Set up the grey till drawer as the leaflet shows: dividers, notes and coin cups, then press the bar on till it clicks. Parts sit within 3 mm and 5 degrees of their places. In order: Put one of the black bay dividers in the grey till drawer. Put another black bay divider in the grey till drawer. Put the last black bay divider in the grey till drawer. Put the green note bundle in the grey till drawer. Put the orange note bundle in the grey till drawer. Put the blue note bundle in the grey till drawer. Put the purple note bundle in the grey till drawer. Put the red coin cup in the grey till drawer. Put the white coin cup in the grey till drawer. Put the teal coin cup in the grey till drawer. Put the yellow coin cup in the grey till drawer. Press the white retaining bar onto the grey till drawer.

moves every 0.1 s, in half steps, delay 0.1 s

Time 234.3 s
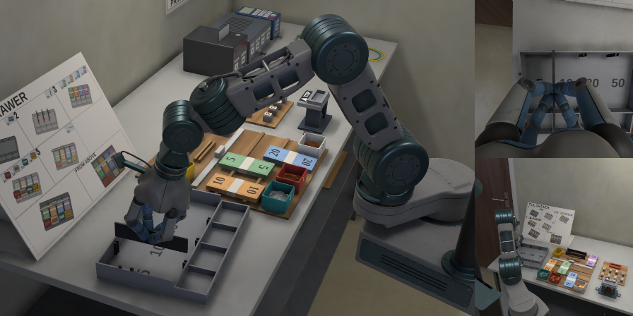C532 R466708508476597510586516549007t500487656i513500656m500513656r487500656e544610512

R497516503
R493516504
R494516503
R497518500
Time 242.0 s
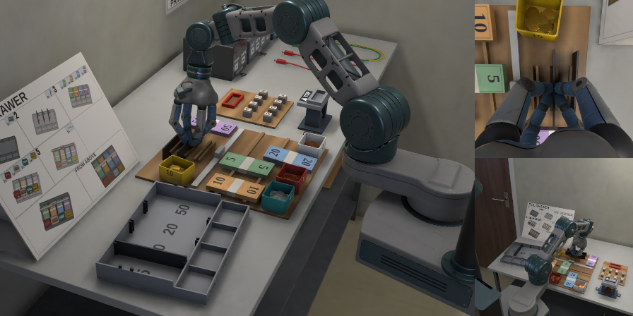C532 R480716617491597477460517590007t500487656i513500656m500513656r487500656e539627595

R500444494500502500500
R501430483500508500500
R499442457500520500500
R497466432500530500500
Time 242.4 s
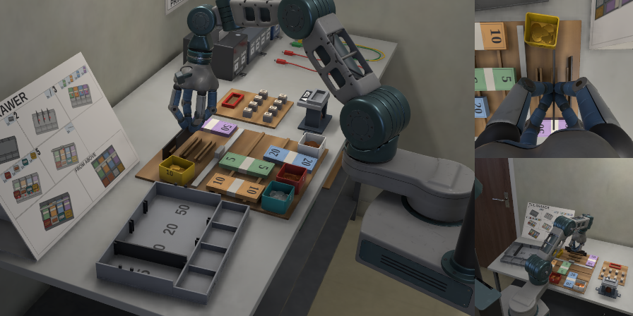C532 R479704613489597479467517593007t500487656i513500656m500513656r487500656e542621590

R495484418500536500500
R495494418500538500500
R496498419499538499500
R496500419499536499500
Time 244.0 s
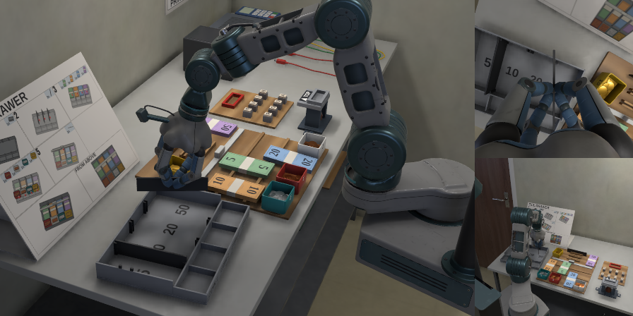C532 R473702544476597499568517572007t500487656i513500656m500513656r487500656e551604534

R495502418501538501500
R495508421500536500500
R496520436500528500500
R498526456500520500500
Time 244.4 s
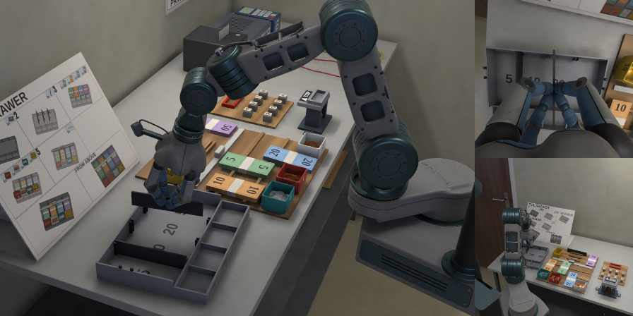C532 R472704528476597506583518552007t500487656i513500656m500513656r487500656e550605524

R500518479500510500500
R499506493
hold
hold
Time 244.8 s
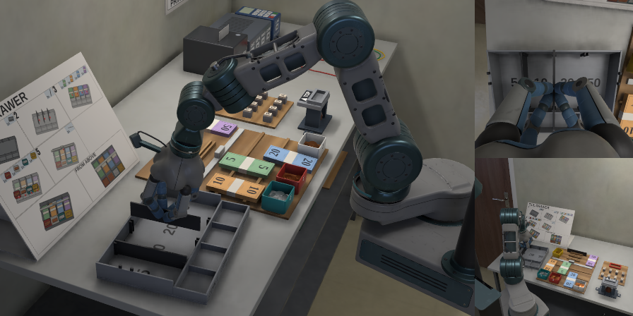C532 R472707526476597507586517548007t500487656i513500656m500513656r487500656e549606522

R501508501501500501500
R500516503
R500520503501498501500
R499518501i491499496m499490495r510499495
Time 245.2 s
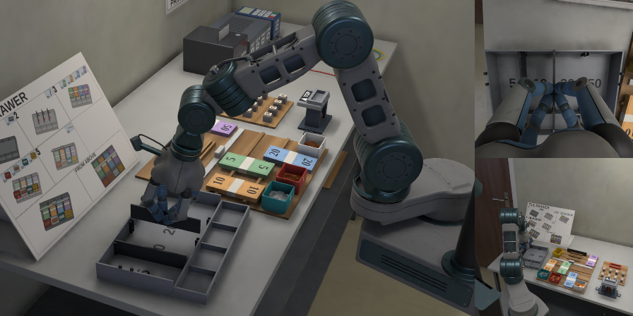C532 R471710526476597508585518549007t500487656i513500656m500513656r487500656e548607521

R496514501m499490495r510499495
R493514501i491499496m499490495r510499495
R494516503i492499495m499490495r510499495
R497518503m499490495r510499495
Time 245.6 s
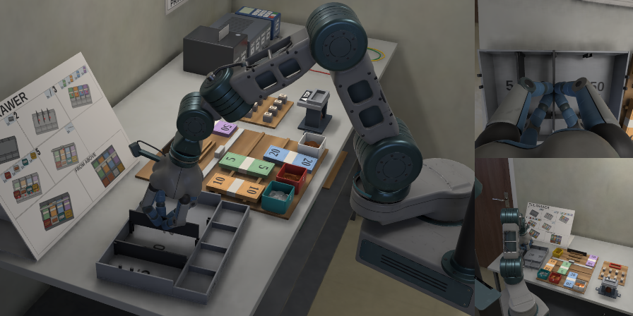C532 R471713526476597508585518549007t500487656i513500656m500513656r487500656e545608522

R499522501i492499496m499490495r510499495
R500524500i492499496m499490495r510499495
R500520500i492499496m498490495r510499495
R500516500i492499496m498490495r510499495
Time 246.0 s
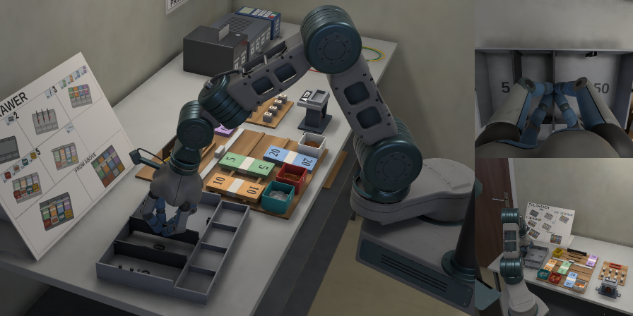C532 R471717526475597508585518549007t500487656i513500656m500513656r487500656e543609521

Ri492499496m498490495r510499495
R501504501i492499496m498491495r510499495
Ri492499496m498491495r510499495
Ri492499496m498491496r510499495
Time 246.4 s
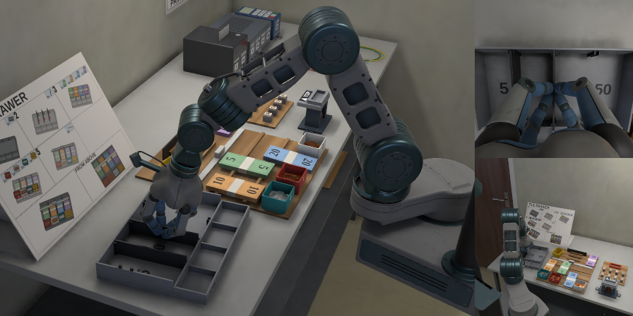C532 R471718526475597508585518549007t500487656i513500656m500513656r487500656e543610521

Rt500504498i494499497m499493497r508499496
Rt500501499i498500499m500498499r503500499
Rt500499500i501500500m500501500r499500500
Rt500497500i503500500m500503500r497500500
Rt500495500i505500500m500505500r495500500
Rt500492500i508500500m500508500r492500500
Rt500493501i507500501m500507501r492500501
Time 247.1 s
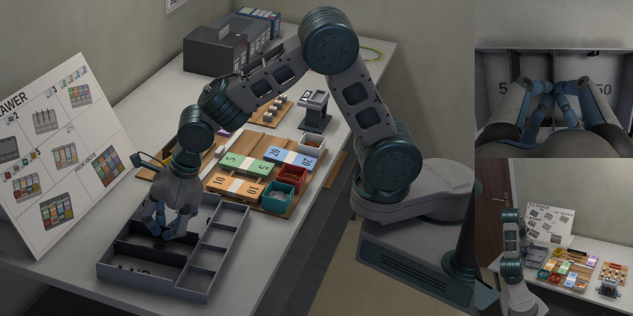C532 R471719526475597508585518549018t500481656i519500656m500518656r482500657e543610521

Rt500496501i504500501r495500501
R500496500t500499501
R500476500
R500452506500498500500
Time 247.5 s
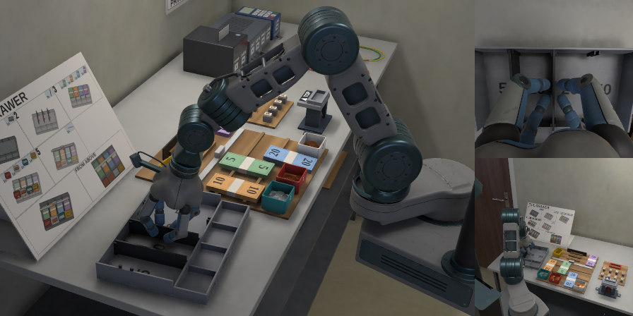C532 R471717526475597508585518549026t500477657i523500657m500522657r477500657e544609521

R500442533501488499500
R499448561504474499500t500498500i502500500m500503500r498500500
R498466581506466500500
R499484585506464500500m500502500
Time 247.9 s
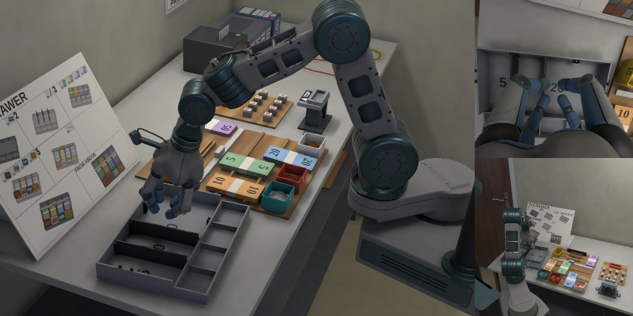C532 R471706537474596506576516563029t500476657i524500657m500524657r476500657e549606528

R498494586504464499500
R498498586504462499500
R498498586506462500500
R499498588506462500500
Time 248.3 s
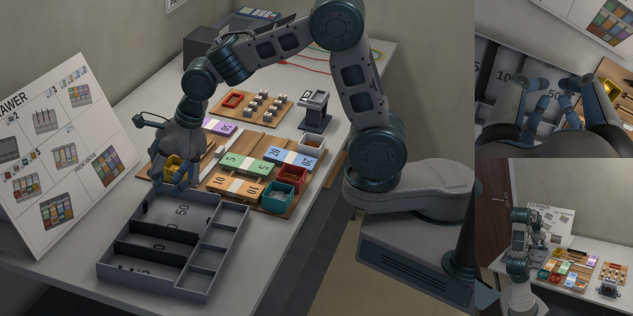C532 R471706555473596503556513582030t500475657i524500657m500525657r475500657e548605539

R499498588504464499500
R499498588504464499500
R498496586504462502500
R496496585504462502500
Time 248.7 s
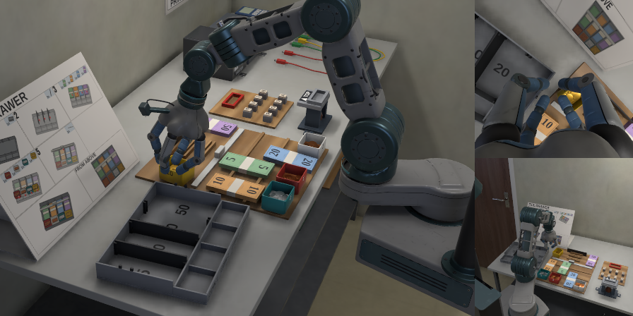C532 R471705573473596499532510594030t500475657i525500657m500525657r475500657e547607552

R498498586506464500500
R498498586506464500500
R499498585506462500500
R498498586506462500500
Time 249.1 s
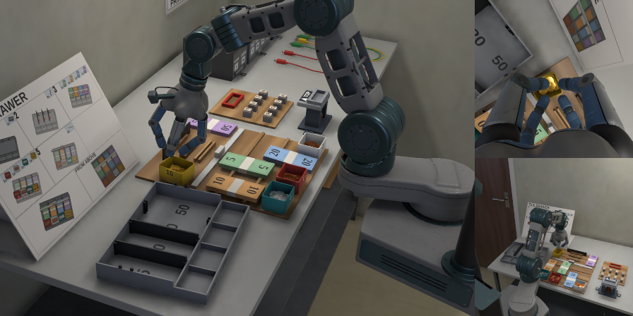C532 R471704591474597496505506600030t500475657i525500657m500525657r475500657e545609565

R498498586506464500500
R498500586506464500500
R498500586504462502500
R498502583504464502500
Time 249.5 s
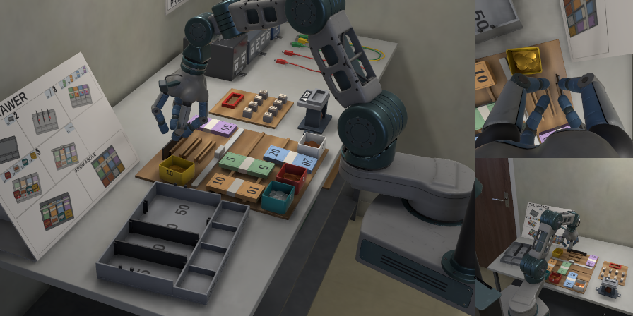C532 R471704609476597492477502597030t500475657i525500657m500525657r475500657e543615579

R500510571504470502500
R499514552503478500500
R499510528503488500500
R500504511
